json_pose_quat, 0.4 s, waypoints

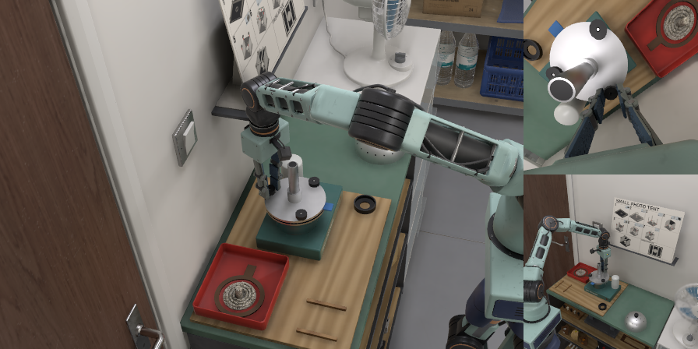R 587 -115 1004, 2 0 -100, 52 85 1, 26. Base. Camera 257 1007 2188, 21 -68 -70, -97 -22 -8
{"arm": {"position": [0.587, -0.115, 1.004], "rotation": [0.009, 0.270, 0.963, 0.000], "gripper": 0.026}, "base": [0.000, 0.000, 0.000]}

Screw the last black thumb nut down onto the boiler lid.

{"arm": {"rotation": [0.006, 0.271, 0.963, 0.002], "gripper": 0.036}}
